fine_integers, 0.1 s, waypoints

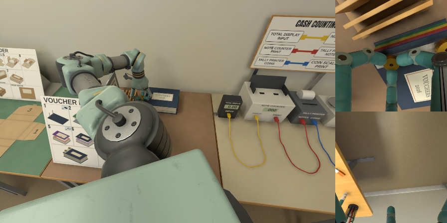R 245 -707 199, 0 0 -100, 90 44 0, 142, tips 0 -101 134, 88 51 134, -88 50 134. L 112 723 67, 0 0 -100, 29 96 0, 19, tips 0 18 131, 15 -8 131, -16 -8 131. Base. Head 72 47. Camera 47 76 643, 21 64 -74, 95 -32 0
24487,-70690,19940,-16584,-26674,54,14210,0,-10079,13353,8778,5061,13417,-8756,5012,13428,11207,72342,6663,-4531,-31055,69,1922,0,1793,13087,1546,-778,13134,-1584,-765,13142,0,0,0,12480,8255

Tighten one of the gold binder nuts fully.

24533,-70719,19908,-16581,-26670,34,14210,0,-10079,13349,8709,4977,13497,-8855,5017,13422,11270,72259,6715,-5782,-30835,74,498,0,287,11921,-80,588,11712,483,-43,11540,13,0,-11,12453,8255
